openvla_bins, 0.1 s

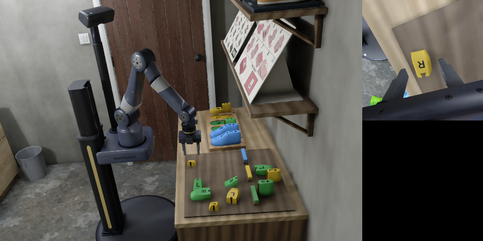R 54 165 1718, 10 88 47, 99 -5 -12, 60. Base. Camera 1005, -10 -89 -45

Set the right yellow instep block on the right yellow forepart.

127 134 125 127 130 130 138 128 128 128
